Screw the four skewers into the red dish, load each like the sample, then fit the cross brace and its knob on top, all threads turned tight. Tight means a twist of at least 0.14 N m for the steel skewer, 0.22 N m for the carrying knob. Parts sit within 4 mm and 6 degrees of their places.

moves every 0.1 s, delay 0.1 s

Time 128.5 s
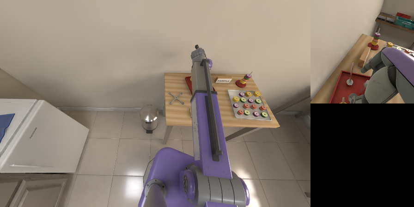C559 R595645425500590544600500499027t515516622i516580623m506536587r491531578l482532570e565603375

R555474491
R559484488t500501500
R560493485t500500499i500498500m500500499r500500499l501500500
R560500483t500503499i500495500m500498496r500499496l501499497
R558507480t500500499i499500500m499500500r500500499l500500501
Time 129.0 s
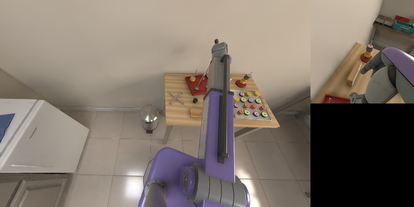C559 R626638419500590544600500499021t515518622i516575623m507536585r492531577l482532569e588597371

R557512476m500500501r500500501l500500501
R554515472
R551518469t500500501
R547521467
R545523465
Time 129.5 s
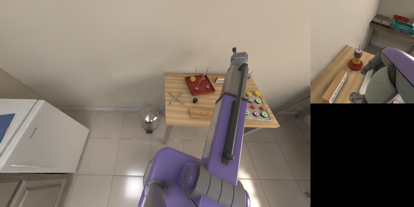C559 R651647406500590544600500499023t515518622i515577623m507536586r492531578l482532570e610604360

R542525463
R540527460
R536528458
R533530457
R531531456
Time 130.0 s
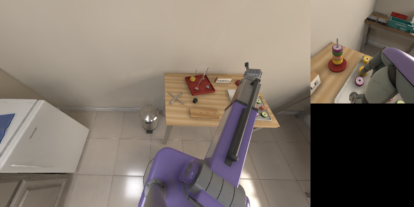C559 R668660388500590544600500499023t515518622i515577623m507536586r492531578l482532570e625616343

R529533455
R526535455
R523537457
R518536463
R513535470
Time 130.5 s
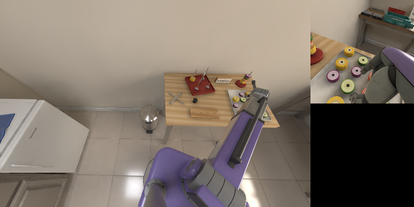C559 R681678368500590544600500499023t515518622i515577623m507536586r492531578l482532570e635631325

R508530481
R504523490
R501513497
hold
hold
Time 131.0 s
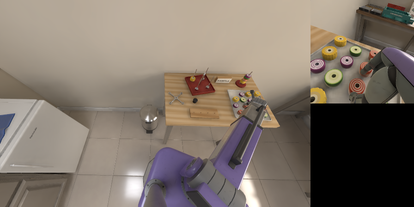C559 R683688363501590544600500499023t515518622i515577623m507536586r492531578l482532570e637639321

hold
hold
hold
R499499500
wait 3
R499505500
R499510500t500502500i500503500
R499513500i501500500
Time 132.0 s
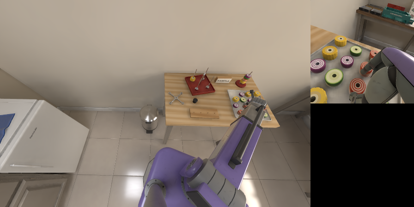C559 R683689363501590544600500499023t515518622i515577623m507536586r492531578l482532570e637641322

R499511500i501500500
R499507500
Ri500499500
hold
R500499499t500502500
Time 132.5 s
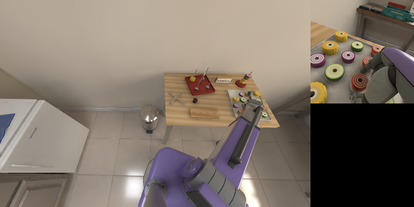C559 R682693364501590544600500499021t515520622i516577623m507536586r492531578l482532570e636644322

Rt500505500
hold
Rt500505500i500496500
Rt499505500i499492500
Rt499505500i499491500
Rt500501500i500496500
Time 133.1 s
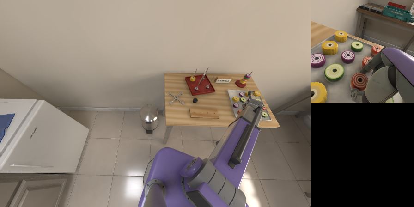C559 R682693363501590544600500499013t515526623i515572623m507536586r492531578l482532570e637644322

Rt501506498i501493499m500500499r500500498l501500499
Rt501508497i501493499m500498496r500499496l501499497
Rt501509497i501491499l502499496
Rm500498496r500499496l502499496
Rm500498496r500499496l501500496
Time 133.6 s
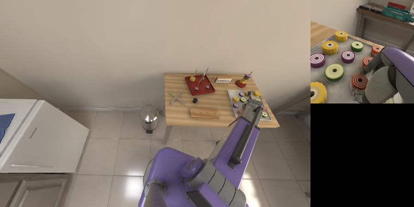C559 R682693363501590544600500499010t515527622i515570623m507534583r492531575l483531567e636644322

Rt500507499m500499496r500499496l501500497
Rm500499496r500499496l501500498
R500493500r500499496l501500498
R500483500m500500497
R494473504
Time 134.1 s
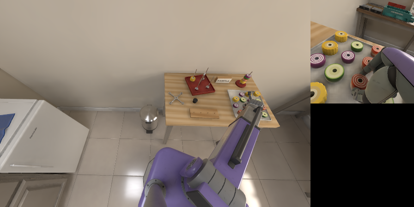C559 R683691364501590544600500499008t515528622i515569623m507533578r492529570l483531562e636641322

R482467511
R470464520m500500499r500500498
R461466526
R457469529
R455471531
